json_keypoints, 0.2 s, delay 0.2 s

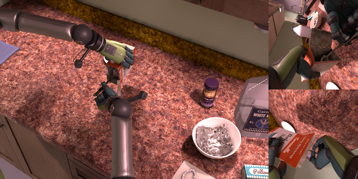R 565 166 164, 6 99 13, 8 12 -99, 0, tips 18 38 106, 20 52 108, 6 45 62, -10 43 56, -22 42 51. L 679 200 199, 50 27 -82, -49 87 -1, 51, tips 14 -7 124, 21 -72 125, 4 -73 126, -12 -73 122, -27 -73 109. Camera 199 -604 1023, 39 57 -72, 84 -55 1
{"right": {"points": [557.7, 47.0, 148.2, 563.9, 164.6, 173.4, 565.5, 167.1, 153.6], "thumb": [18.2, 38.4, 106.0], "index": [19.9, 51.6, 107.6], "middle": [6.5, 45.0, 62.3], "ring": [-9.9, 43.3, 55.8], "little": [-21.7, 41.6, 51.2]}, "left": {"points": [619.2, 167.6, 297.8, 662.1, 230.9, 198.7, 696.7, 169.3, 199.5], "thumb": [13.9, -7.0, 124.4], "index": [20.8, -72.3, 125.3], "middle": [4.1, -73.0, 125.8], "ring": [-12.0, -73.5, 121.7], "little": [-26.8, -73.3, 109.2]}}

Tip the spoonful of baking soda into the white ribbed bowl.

{"right": {"points": [555.2, 45.0, 133.5, 557.9, 160.9, 166.0, 561.9, 164.5, 146.7], "thumb": [19.7, 48.3, 100.9], "index": [21.4, 42.1, 101.3], "middle": [6.5, 45.1, 62.2], "ring": [-10.0, 42.7, 56.1], "little": [-21.1, 40.8, 51.7]}, "left": {"points": [618.9, 167.4, 298.2, 665.6, 224.4, 199.4, 692.9, 175.8, 200.0], "thumb": [12.9, -31.1, 121.5], "index": [20.4, -58.7, 122.3], "middle": [4.0, -66.4, 123.8], "ring": [-12.5, -71.0, 120.8], "little": [-27.1, -72.7, 109.1]}}
